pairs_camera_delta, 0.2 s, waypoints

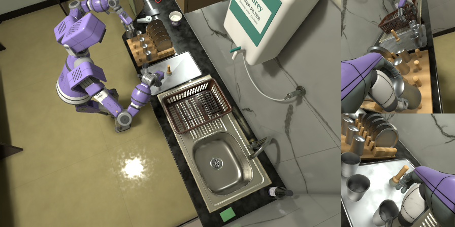R -94 -242 1502, -1 31 95, 55 -79 27, 68, tips 15 5 125, 24 88 125, 6 89 126, -10 40 66. L -335 -667 1638, 3 41 91, -80 -54 26, 40, tips 15 -17 124, 24 -72 126, 6 -73 126, -10 -43 55. Base. Camera 2293, -2 -35 -94

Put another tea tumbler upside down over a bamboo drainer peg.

R: position x=+0 y=+5 z=+2 rotation rx=-2.2 ry=+1.3 rz=-1.5 grip=+1 thumb thumb_x=+0 thumb_y=+0 thumb_z=+0 index index_x=+0 index_y=+0 index_z=+0 middle middle_x=+0 middle_y=+0 middle_z=+0 ring ring_x=+0 ring_y=+0 ring_z=+0 | L: position x=-1 y=-1 z=+5 rotation rx=+3.5 ry=+0.1 rz=+0.4 grip=-15 thumb thumb_x=+0 thumb_y=-16 thumb_z=-3 index index_x=-1 index_y=+7 index_z=-1 middle middle_x=+0 middle_y=+8 middle_z=-2 ring ring_x=+0 ring_y=+0 ring_z=+0 | base forward=+0 left=+0 turn_left=+0.0
